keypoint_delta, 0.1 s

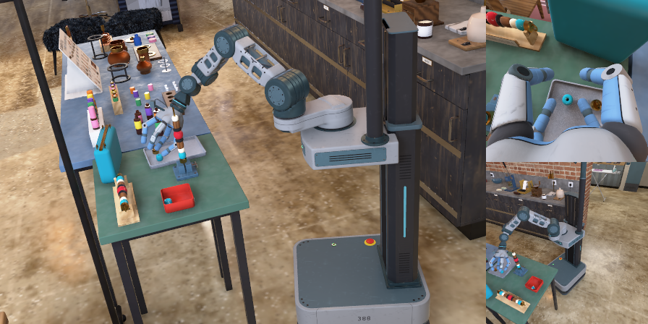R -450 941 1952, -61 71 -36, 7 50 86, 70, tips 0 -44 157, 44 0 157, 0 45 157, -45 0 157. Base. Camera 1013, -6 47 88, 99 12 0

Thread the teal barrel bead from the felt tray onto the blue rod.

R498515500501505512500493490t500509500i491500500m500491500r509500500 B500500500
